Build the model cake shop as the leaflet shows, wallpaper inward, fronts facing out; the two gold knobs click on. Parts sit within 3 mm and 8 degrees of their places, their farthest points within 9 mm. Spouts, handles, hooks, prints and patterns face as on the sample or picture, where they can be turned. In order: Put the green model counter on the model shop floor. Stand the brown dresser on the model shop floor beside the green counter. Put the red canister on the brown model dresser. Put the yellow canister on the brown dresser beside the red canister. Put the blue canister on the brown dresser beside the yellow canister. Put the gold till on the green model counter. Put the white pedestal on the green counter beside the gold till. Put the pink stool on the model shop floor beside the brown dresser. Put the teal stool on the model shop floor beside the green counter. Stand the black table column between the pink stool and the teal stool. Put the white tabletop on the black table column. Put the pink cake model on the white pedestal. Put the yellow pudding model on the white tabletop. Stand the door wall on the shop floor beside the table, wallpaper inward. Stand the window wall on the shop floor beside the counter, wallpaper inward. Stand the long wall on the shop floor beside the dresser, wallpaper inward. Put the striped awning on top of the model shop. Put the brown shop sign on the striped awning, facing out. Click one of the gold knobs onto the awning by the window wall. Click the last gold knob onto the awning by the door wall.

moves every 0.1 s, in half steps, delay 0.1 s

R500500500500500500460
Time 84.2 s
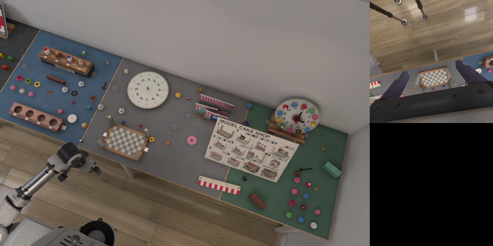C570 R405839320499600500406499535110e346798255

R512498503500498500460
R531496505498494501460
R554496510495488503500e516478557
R573494513494484501460e522482583
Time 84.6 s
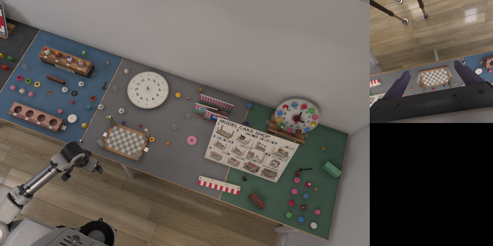C570 R409839321499600499405499532096e347796257

R590492516492482502460e529490606
R602492517492480502473e539490617
R607492519492478502500e550496622
R607490519492478502500e558502621
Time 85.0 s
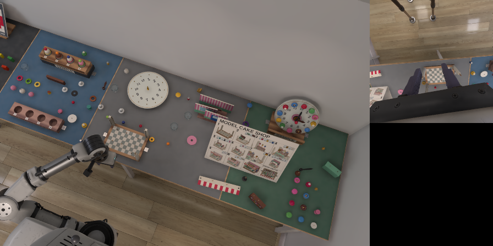C570 R428837324498600494402499519047e353793278

R607490519491478500500e567500610
R607490519491476500500e575488595
R609490518491476500500e579496590
R609490518493478499500e581504585
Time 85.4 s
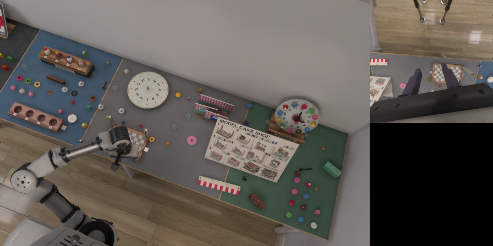C570 R450835329498599487400499502047e367791301

R609492518492478497500e585518583
R607492519492478497500e587508569
R600492518492478497500e583498553
R590490516493480499500e576508547
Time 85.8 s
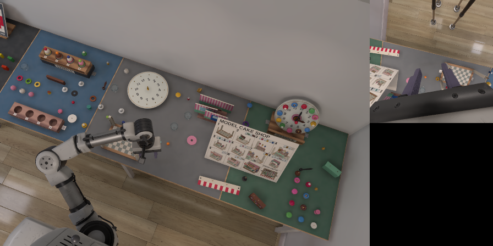C570 R473833333502598481401499487047e385793318

R573492513495484498500e562520541
R554498510496490497500
R529498506499494498500
R512498501
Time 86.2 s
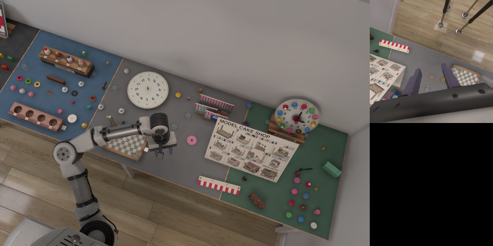C570 R487832335505597477403499477047e399795326

hold
hold
hold
B501498500
B501495500
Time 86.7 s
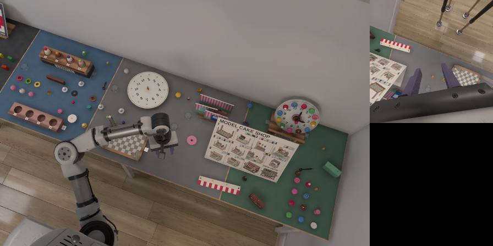C570 R488832335505597477403500476047e400795327

B502491500
B504487500
B505484500
B506480500
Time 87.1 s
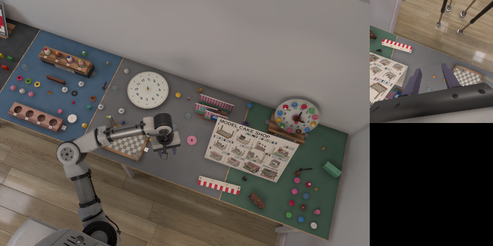C570 R491832335505597477403500476047e404795326

B506477501
B507474501
B508471500
B509468500
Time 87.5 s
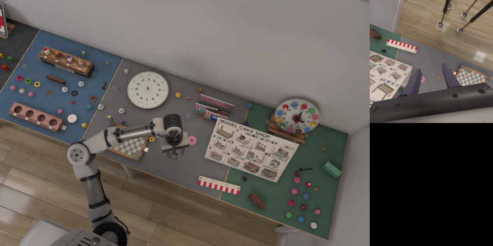C570 R500832334505597477403500476047e413795326

B510466500
B511464501
B511461501
B512459501
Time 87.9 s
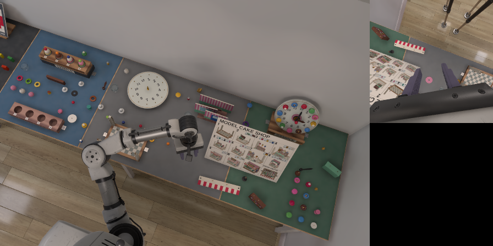C570 R515832333505597477403500476047e427795325

B512458500
B512456500
B513455500
B513454501
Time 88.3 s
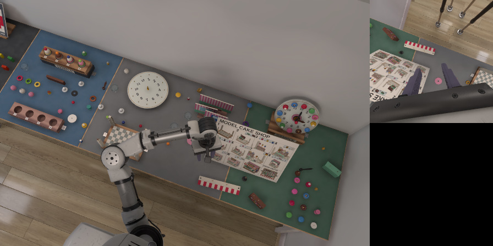C570 R533832332505597477403500476047e446795323

B513454501
B513453501
B514453500
B514453500
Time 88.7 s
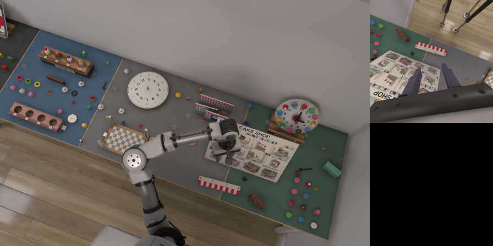C570 R553832331506597477403500475047e465795322

B513454500
B512455501
B512457501
B512458501
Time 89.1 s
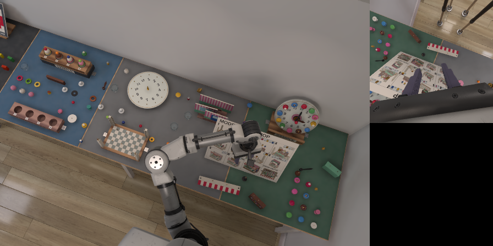C570 R573832329505597477403500475047e485795320

B512459500
B511461500
B511463500
B510465501
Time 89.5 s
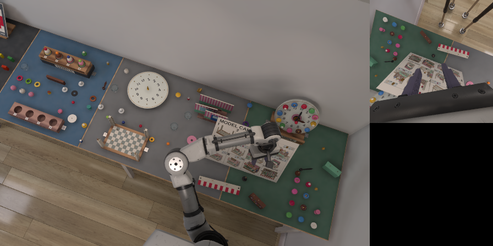C570 R591832328505597477403500475047e503795319

B509468501
B508471500
B507474500
B507477500
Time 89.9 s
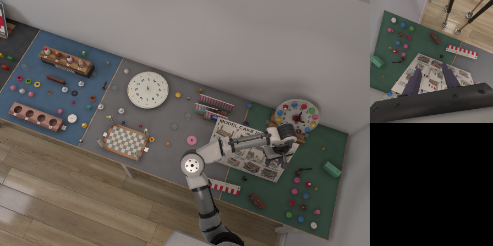C570 R605832327505597478403500475047e517795318

B506480501
B505484500
B503487500
B502491500
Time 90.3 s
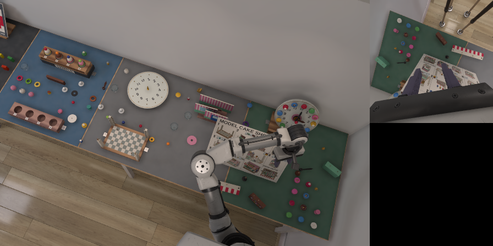C570 R613832327505597477403500475047e526795317

B502494500
hold
hold
hold
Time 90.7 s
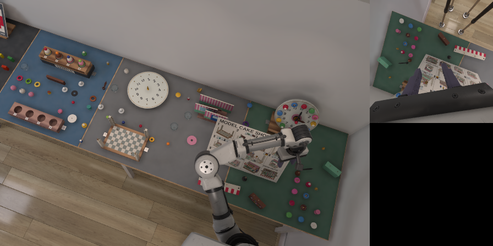C570 R616832326505597478403500475047e529795317

hold
hold
R503502501
R517512503498496501500
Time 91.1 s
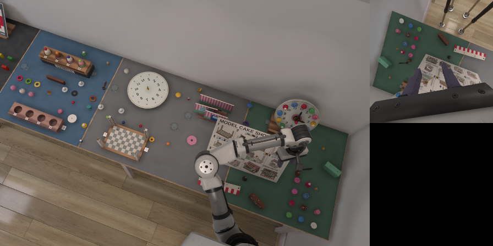C570 R616832326506597478403500475047e529795317

R537524507497492499500
R558538510496488497500
R572548512495486498500
R585556515493482499500e566522526
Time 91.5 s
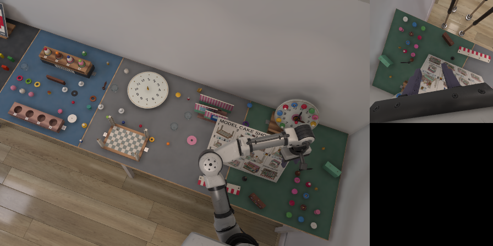C570 R623836328508597476405500470047e534797320

R593562518494480496500e569526525
R597564518494480496500e570532522
R597566518493480494500e574538520
R597566518493480494500
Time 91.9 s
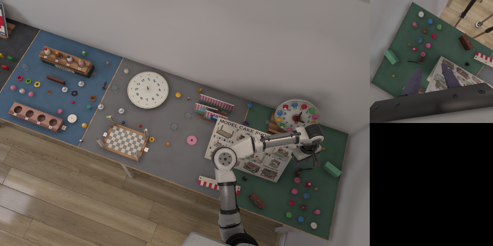C570 R642849331512595472409499458047e549803325

R595566519495480494500
R597566518495480494500
R595566519495480494500e575542504
R595566519493480494500e577544499
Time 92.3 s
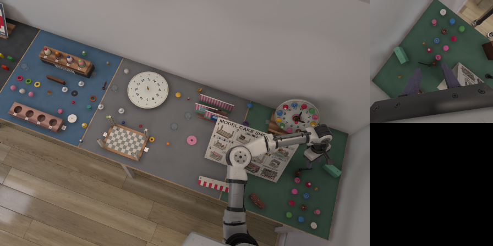C570 R662862335520593469416500445047e565812328

R595566519495480494500e582542495
R595568519495480494500
R594566520497482493500
R584564518497482495500
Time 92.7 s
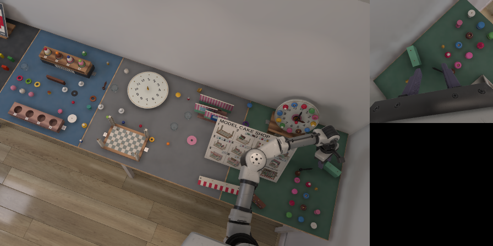C570 R682876339528590468425499434047e582821327

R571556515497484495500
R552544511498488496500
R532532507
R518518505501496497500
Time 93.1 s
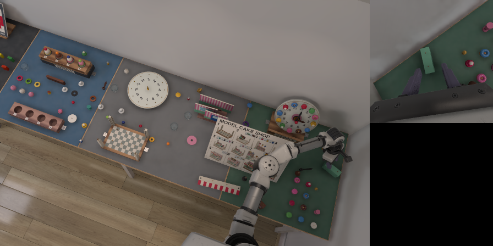C570 R697888342534589468432499427047e596831323

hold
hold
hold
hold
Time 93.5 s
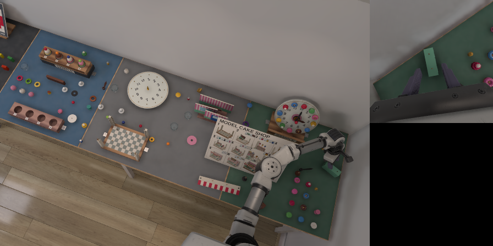C570 R699890342535588469433500425047e598832322

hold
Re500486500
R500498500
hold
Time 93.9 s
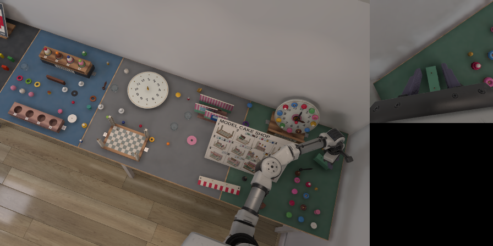C570 R699890342535588469433500425047e598831322

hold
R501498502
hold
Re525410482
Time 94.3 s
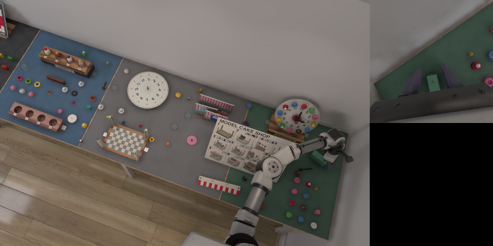C570 R699890343535588469433500425047e598830322

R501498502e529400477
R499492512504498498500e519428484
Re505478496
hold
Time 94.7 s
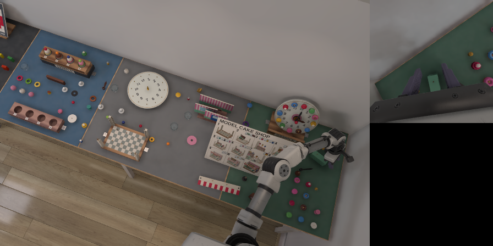C570 R700890342535589469433501425047e602817319

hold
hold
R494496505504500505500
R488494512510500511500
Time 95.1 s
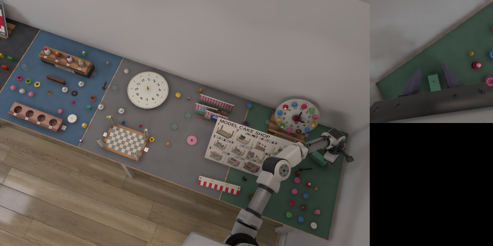C570 R699890342535589469433501426047e602817319

R482492517515498517500e511488495
R479490521519498522500e512490492
R473492526522498527500e517494490
R472494529525498530500e523496487
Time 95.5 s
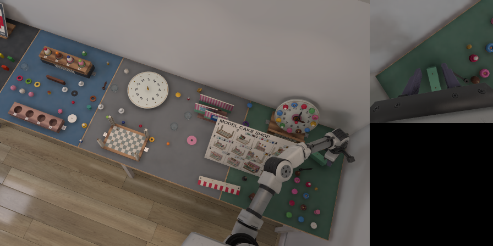C570 R696889346525594478434500425047e604815317

R473498528524498528500
R476502525520498524500
R483508519515500517500
R489512514510500513500
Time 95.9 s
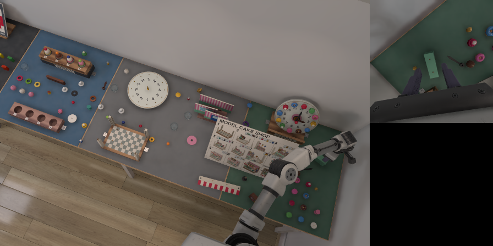C570 R690888352506600495434500424047e608814315

R494510505
R496504502504500503500
hold
R502500499500500500500
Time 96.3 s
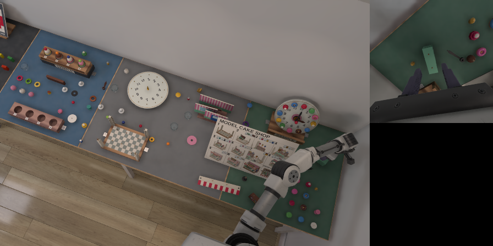C570 R689890353500600500434500424047e610814313

hold
R500500500
R500502500
R500518500
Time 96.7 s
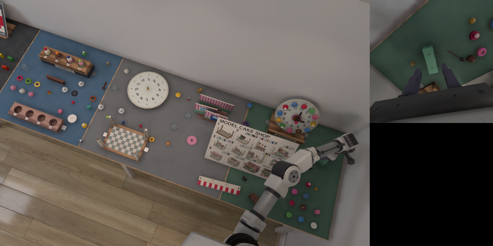C570 R689890353500600500434500424047e610814313

R501538502
R499554503
R499560503
R500556500
